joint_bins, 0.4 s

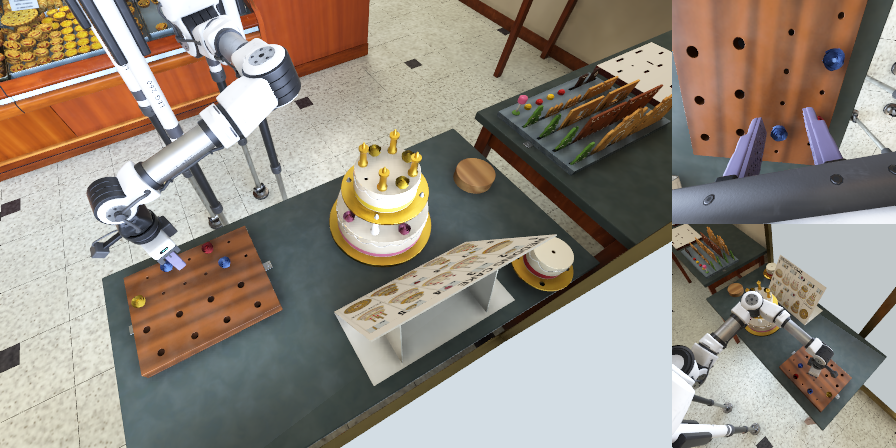R joints -1 99 101 100 83 79 -13, 587 -378 157, 0 2 -100, -100 -9 0, 40. Torso joints 687. Base. Camera 1110 -323 825, -42 35 -84, 68 73 -3

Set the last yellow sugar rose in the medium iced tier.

177 110 138 80 135 123 118 92 128 128 128 128
